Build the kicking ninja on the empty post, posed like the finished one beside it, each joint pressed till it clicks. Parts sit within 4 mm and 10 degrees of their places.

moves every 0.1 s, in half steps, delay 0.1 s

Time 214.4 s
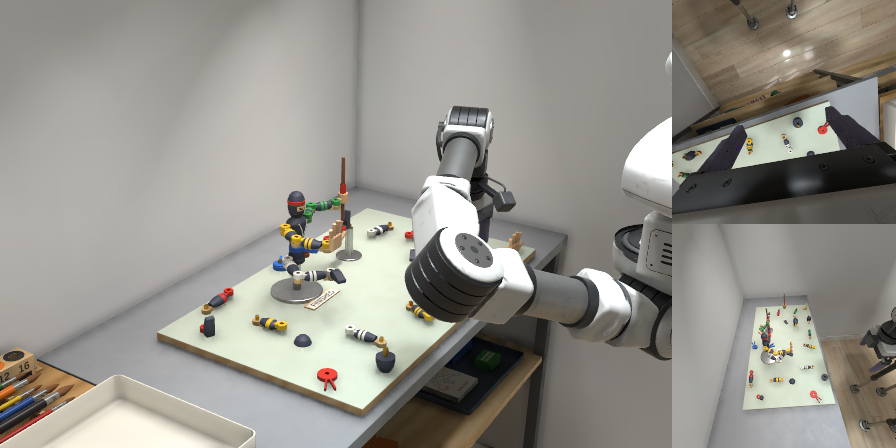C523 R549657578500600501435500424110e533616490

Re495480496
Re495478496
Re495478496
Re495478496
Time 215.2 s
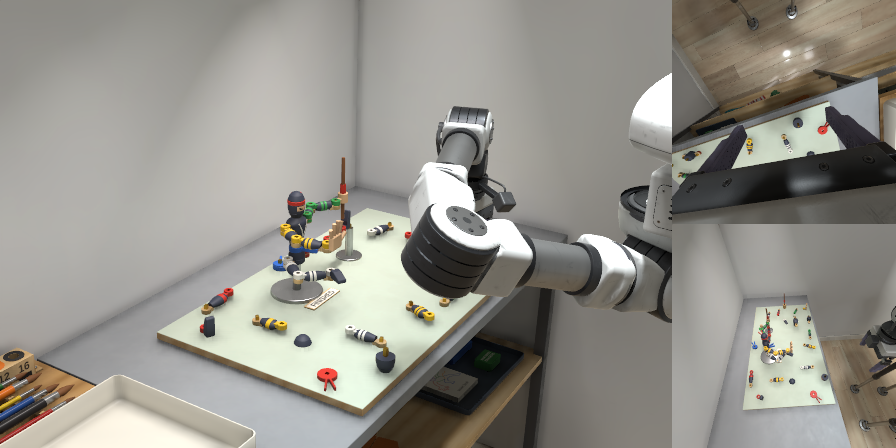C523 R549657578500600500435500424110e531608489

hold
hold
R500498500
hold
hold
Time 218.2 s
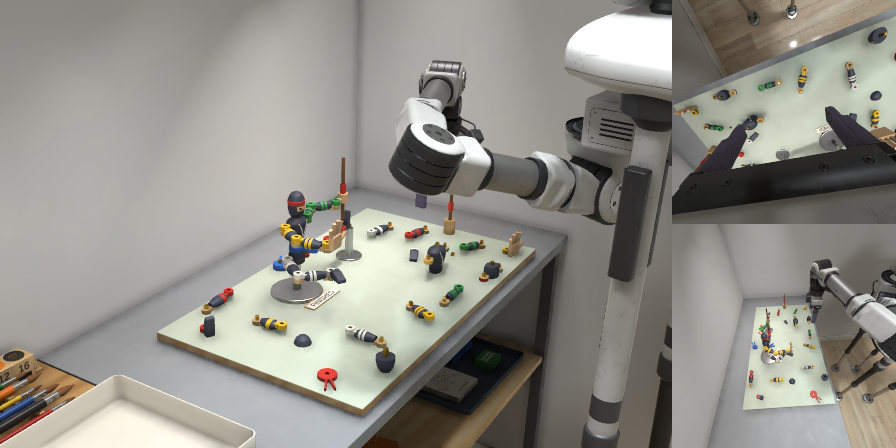C523 R549657657500600501436500423110e532608568

hold
hold
hold
R498500499500498500460
R492500501500492500460
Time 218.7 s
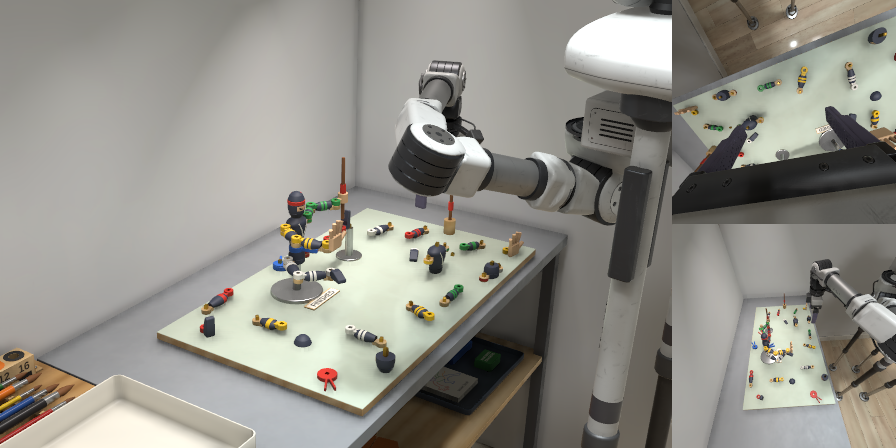C523 R549657657500600501436500423110e532608568

R480498503500482500460
R461498506500466500460
R442498507500448500467
R428496509500436500500
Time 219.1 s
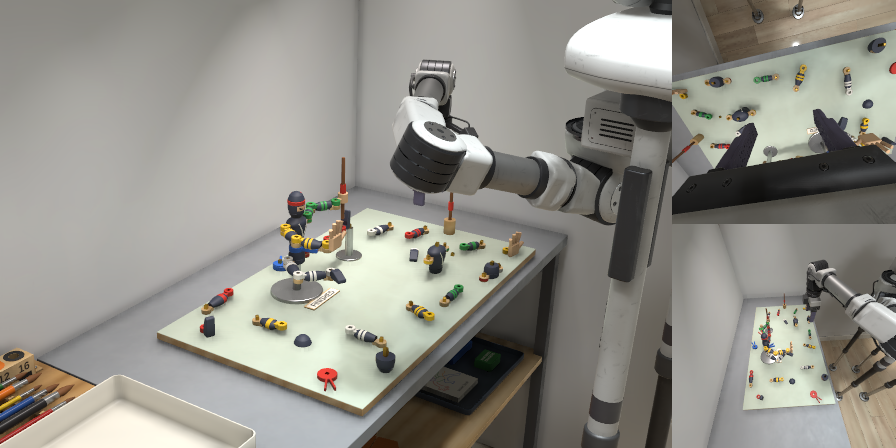C523 R541656658500600500457500410070e533606568

R423496510500428500500
R420496511500426500500
R419494512499426502500
R419494512499426502500
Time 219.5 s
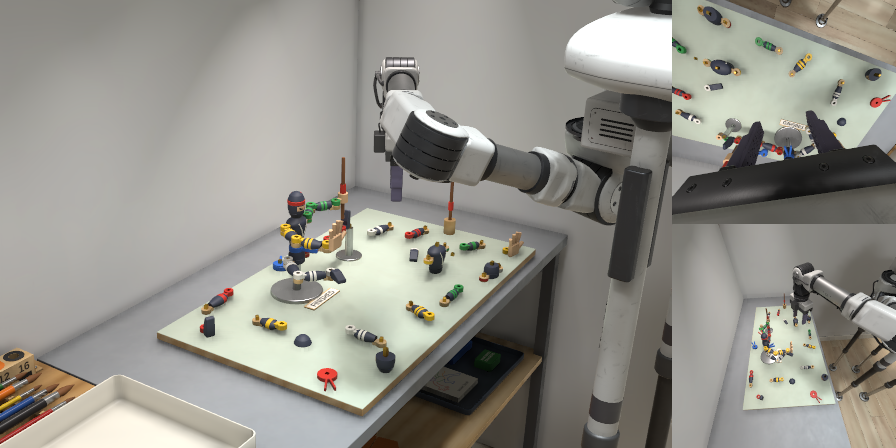C523 R524655660500600500510500401060e533601570

R419496512499426502500e488504523
R417496511500426500500e485512524
R417498511500426500500e488504526
R418498509499424502500
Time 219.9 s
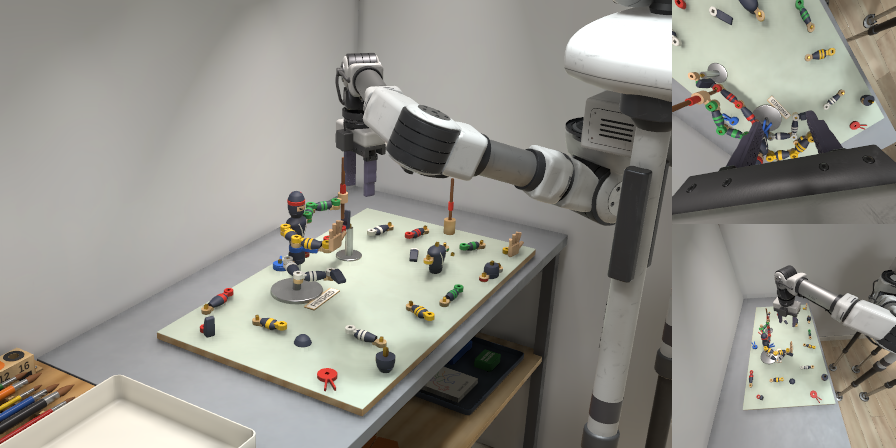C523 R506655663501600500561499421060e531602576

R422498512500424503500
R422500512500426503500
R423506510499430502500
R432508507500438500500
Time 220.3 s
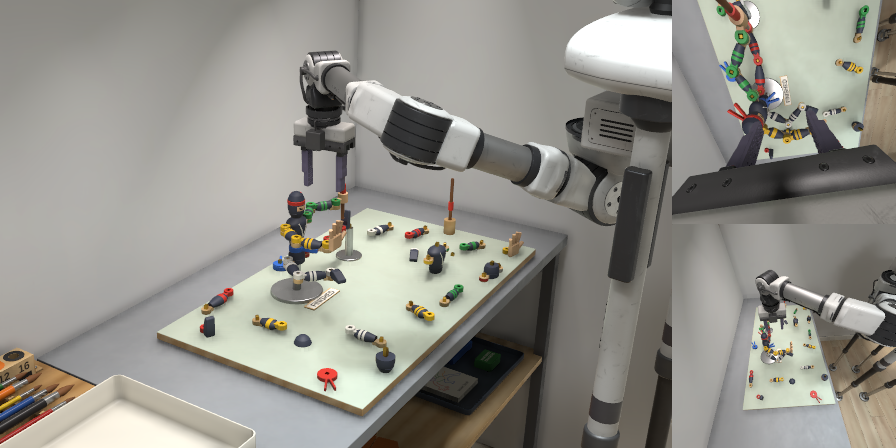C523 R489655665500600500594499465060e529601584

R446510505502450501500
R465508504500466503500
R479504502499480502500
R490502500500490500500
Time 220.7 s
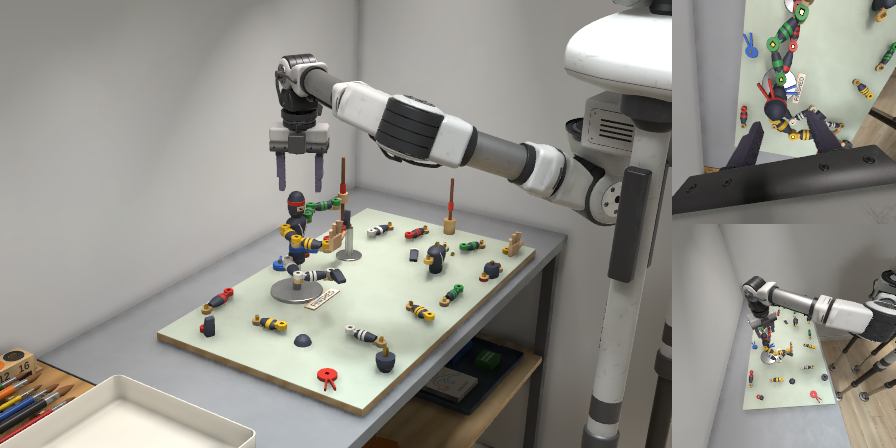C523 R481656666500600500600500492060e527601588

hold
R500500500
hold
hold
R497502510499502502500
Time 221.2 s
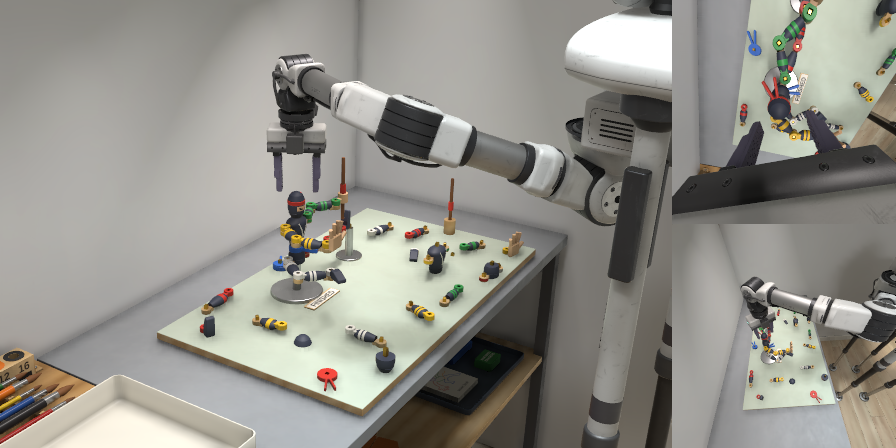C523 R480656666500600500600500494060e527602588

R494506518
R494518518502502501500
R496530512502502501500
R499540504
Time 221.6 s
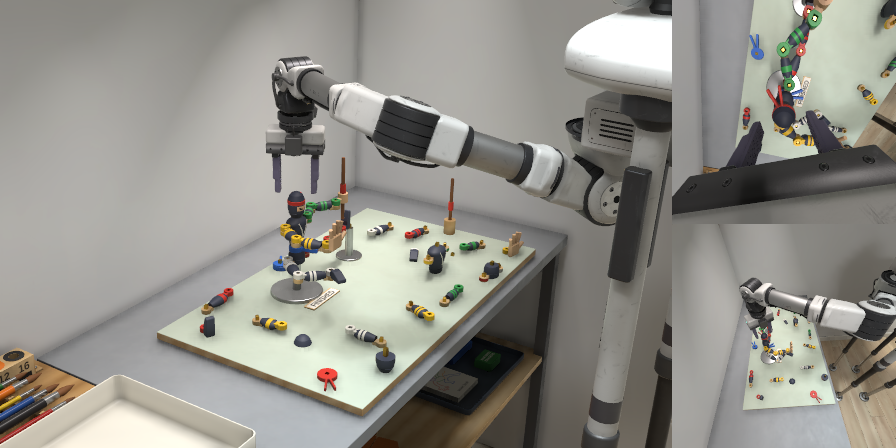C523 R479660669499600500600501492060e526603591

R499542502
R500534500
R500522500
hold
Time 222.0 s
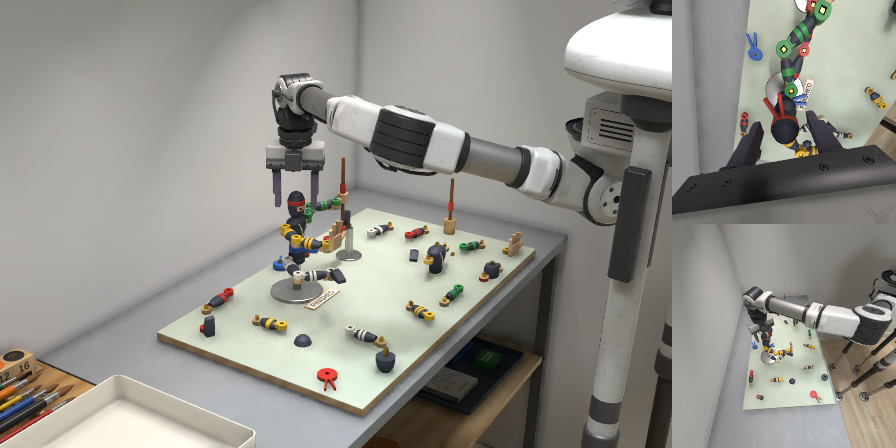C523 R479667669499600500600501492060e525607591

R500502500
R500500500500500500460
R500500500500500500460
R500500500500500500460
hold
R500500500500500500460
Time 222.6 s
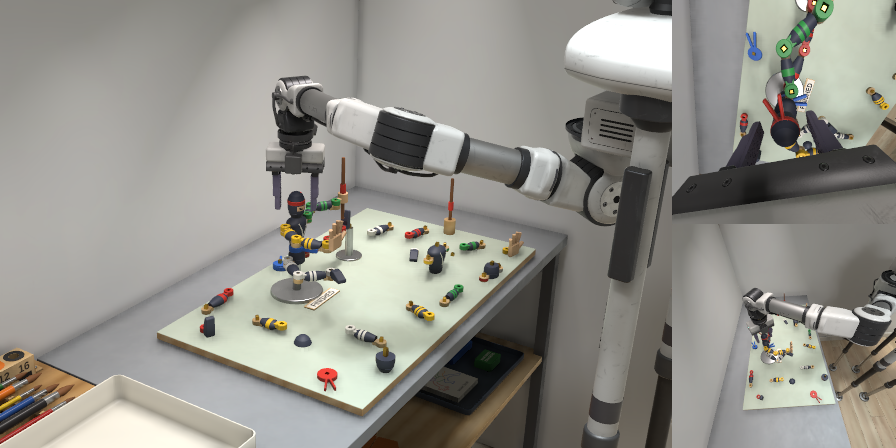C523 R479667669499600500600501492049e525607591

R500500500500500500460
R498500499500500500490
R500500500500500500490
R500500500500500500490
hold
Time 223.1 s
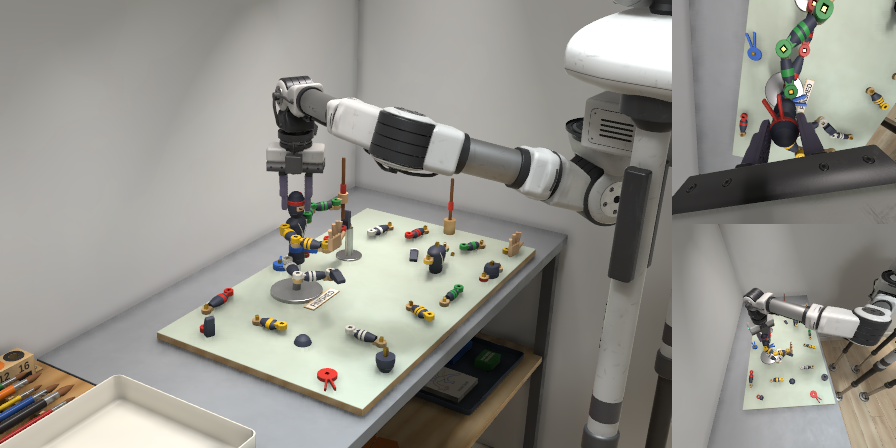C523 R479667669499600500600501492035e525607590

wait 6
R500492500
R498484499
R501478496500494500500
R504474491500486500500
R509480484500474500500
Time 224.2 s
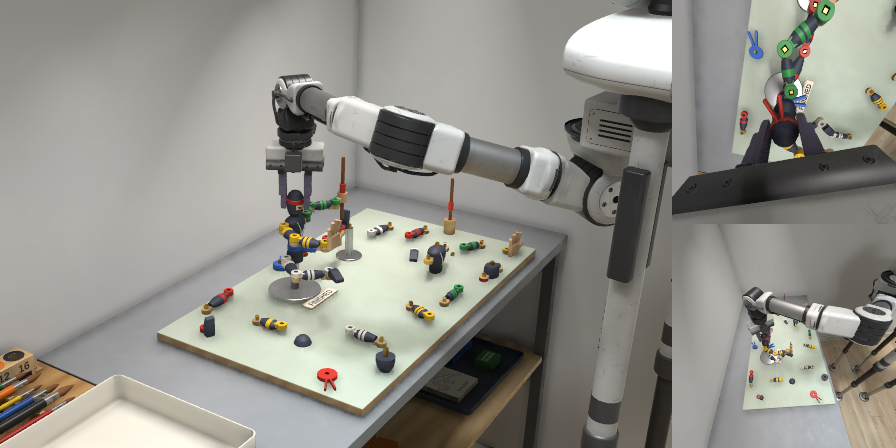C523 R479666668499600500600501497035e525605590

R511480476500464500500
R513484470500458497500
R517486467500454497500
R515492466498450499500e508504466
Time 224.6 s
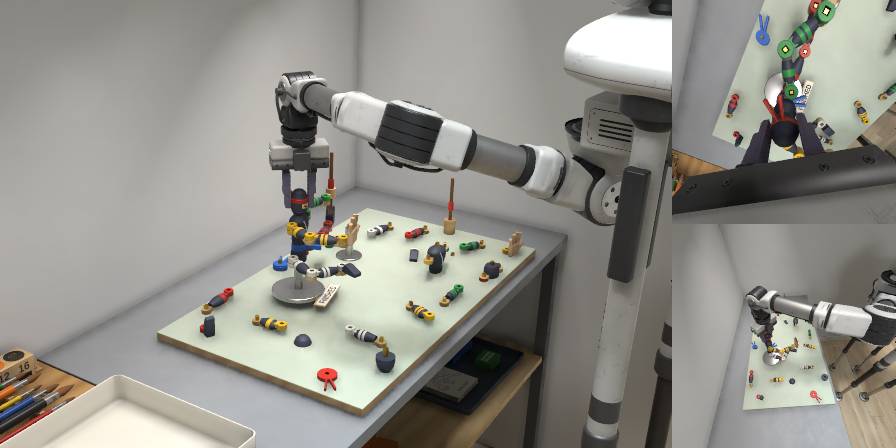C523 R482664663500600500596501528035e528602584

R515492466500450500500e507510463
R515492466501452498500
R515490466501452498500
R515490466498450499500e514492471
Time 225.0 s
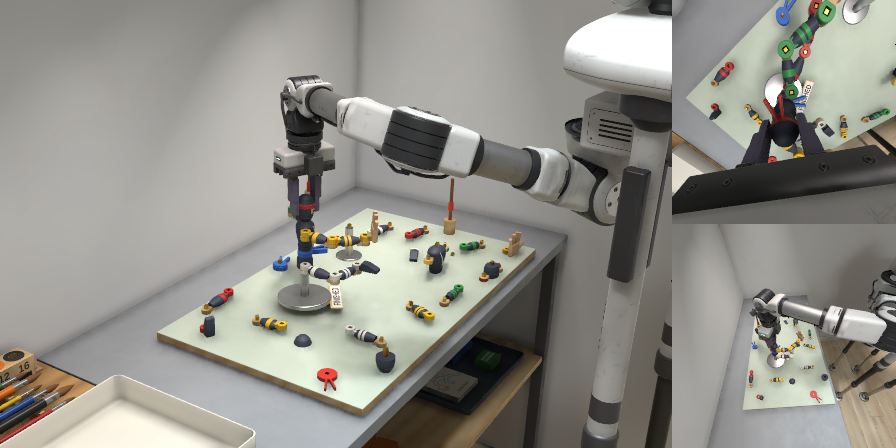C523 R484664655500600500579500561035e530602577

R515492466498450499500e511510466
R515492466500452500500e512510464
R515492466501452498500e517494467
R515490469501454498500e517488473
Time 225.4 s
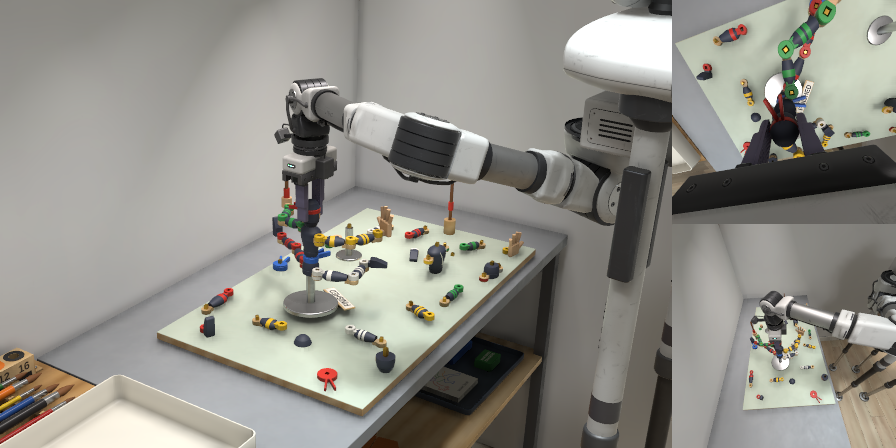C523 R487664648500600499551501586035e533603570

R515492474500460500500e512502474
R510492480500470500500e505520476
R506494485501478498500
R504498491501486498500
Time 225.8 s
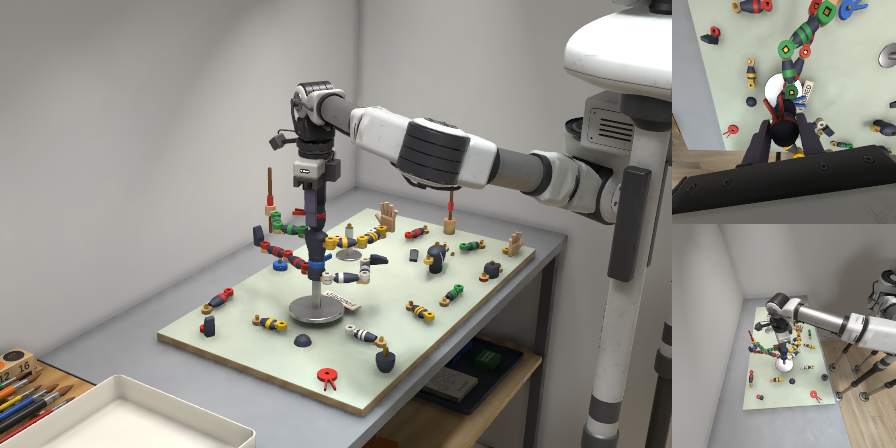C523 R489664643500600499528501596035e534605565

R504500495502492501500
hold
hold
hold
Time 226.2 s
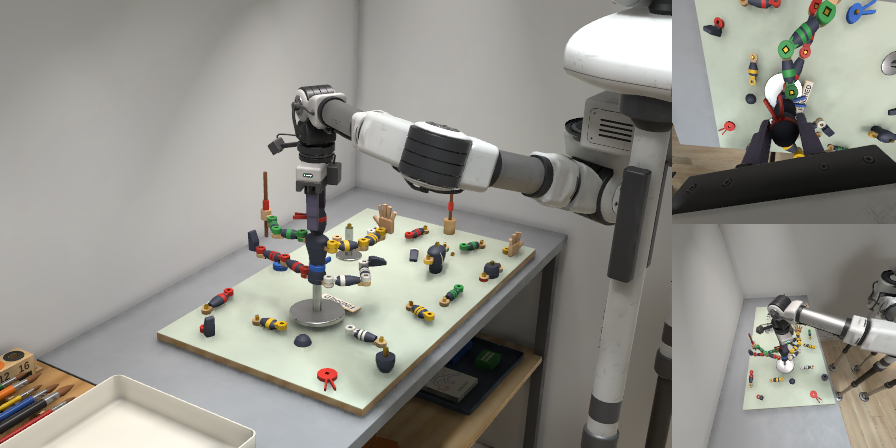C523 R490665643500600499525501597035e535605564

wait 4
R503490500
hold
hold
hold
R502496501503498500500
R502502501503496500500
R499504502504494498500
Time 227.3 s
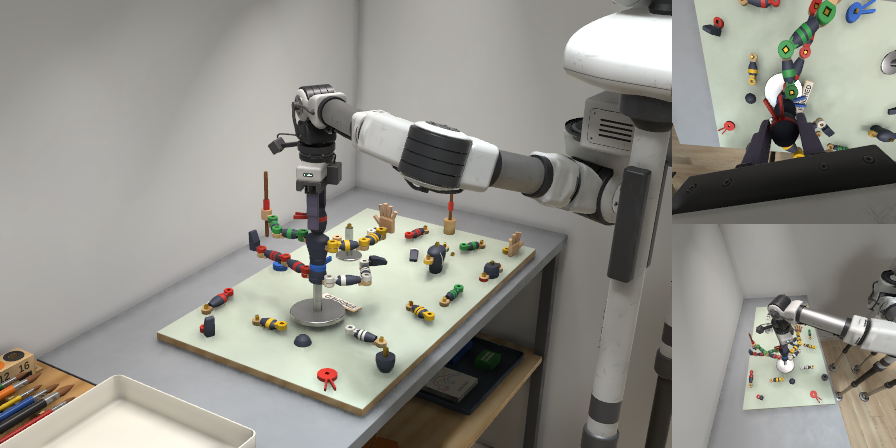C523 R490666643500600500524500597035e535606564

R499502502
R500498503501498498500
hold
hold
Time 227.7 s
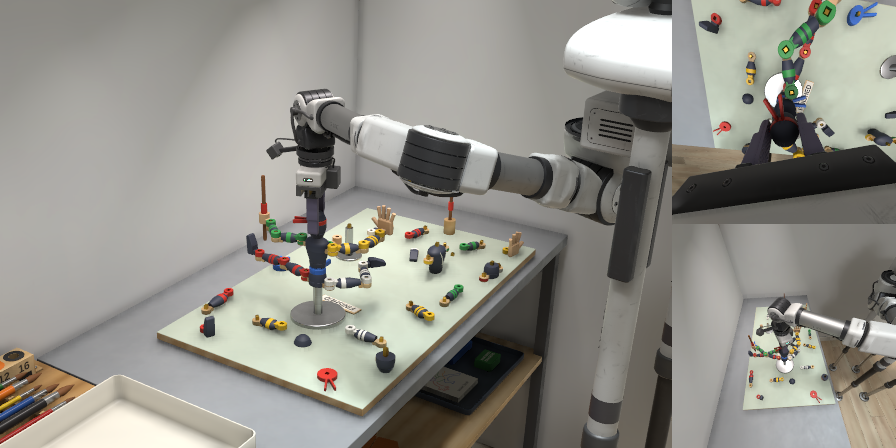C523 R490667643500600500521500598035e535606564

hold
R501502498500500500519
hold
hold
hold
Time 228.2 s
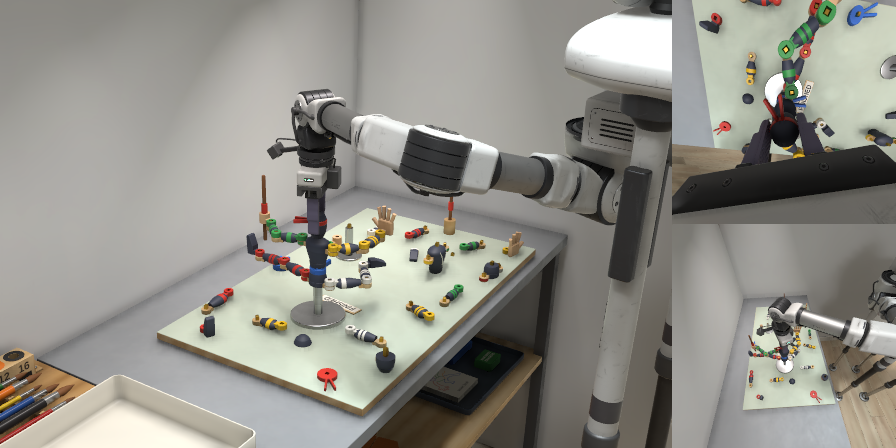C523 R490667643500600501521499598042e535606564

hold
hold
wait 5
R499502502
hold
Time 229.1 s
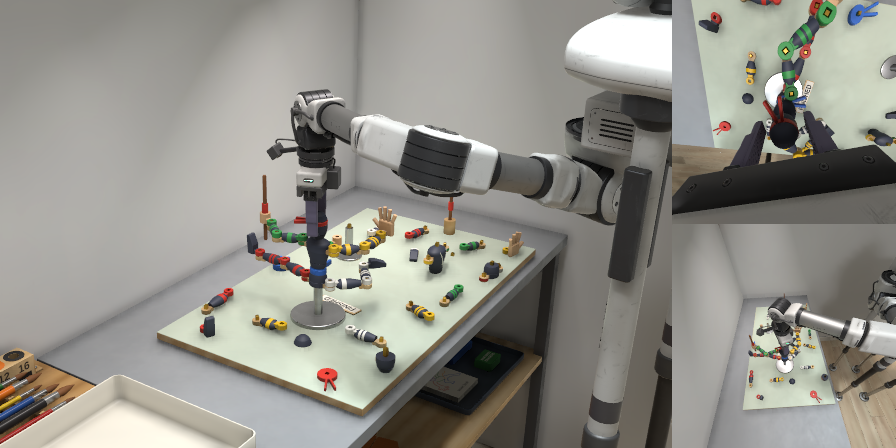C523 R490668643500600500521500598054e534606564

R500500500
hold
R500496500
R500486500
R500472500
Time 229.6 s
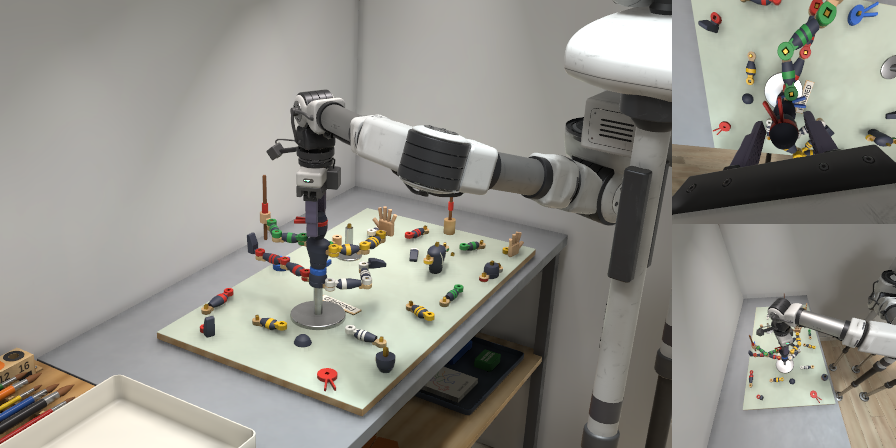C523 R490667643500600500521500598054e535606564

R500454500
R500444500
R511454506500506500500
R523470517500514500496
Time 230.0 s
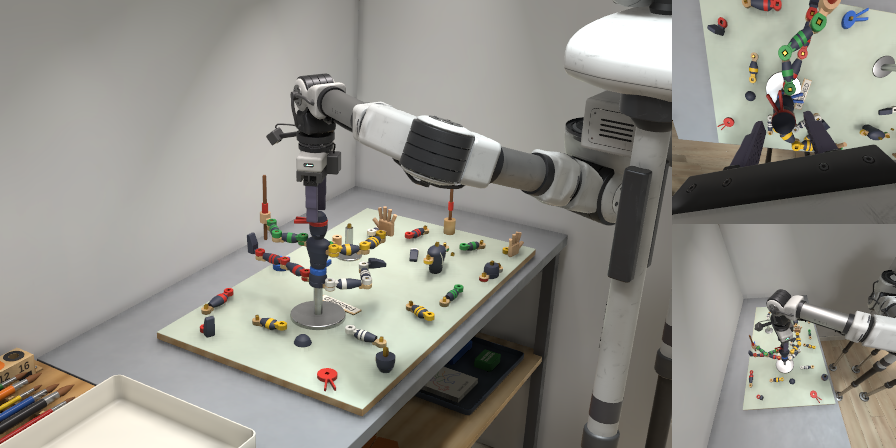C523 R490657643500600500522499598054e536601565

R544488535500528500500
R562500551500542500500
R572514564500552500500
R573524569502558501500
